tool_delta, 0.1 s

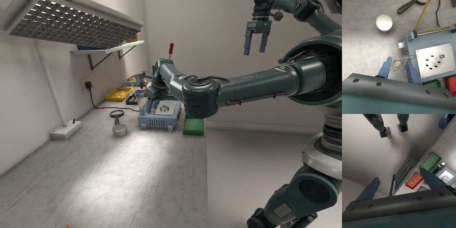R 373 111 840, 0 100 0, -81 0 -58, 110. L -97 334 739, -33 92 21, 56 1 83, 38. Camera 476, -1 44 90, 100 3 0

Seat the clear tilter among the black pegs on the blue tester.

R500500500 L513556503501501497497
